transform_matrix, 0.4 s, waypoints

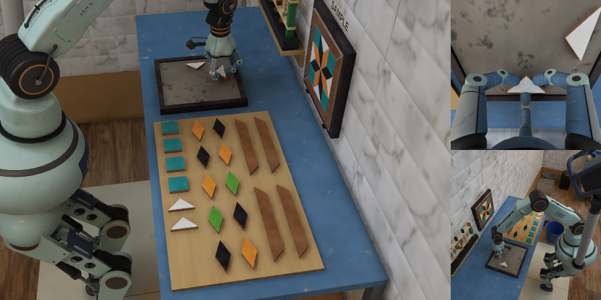R 469 263 36, 0 0 -100, 51 86 0, 24, tips 0 -19 132, 18 10 131, -18 10 132. Base. Camera 249 -1085 1003, 13 71 -69, 99 -17 1
matrix: -0.862 0.507 -0.002 0.469 0.507 0.862 -0.001 0.263 0.001 -0.002 -1.000 0.036; gripper: 0.024; thumb: 0.000 -0.019 0.132; index: 0.018 0.010 0.131; middle: -0.018 0.010 0.132
base: 0.000 0.000 0.000

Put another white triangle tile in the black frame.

matrix: -0.867 0.499 -0.002 0.469 0.499 0.867 -0.001 0.266 0.001 -0.002 -1.000 0.033; gripper: 0.009; thumb: 0.000 -0.016 0.130; index: 0.014 0.008 0.129; middle: -0.014 0.008 0.130
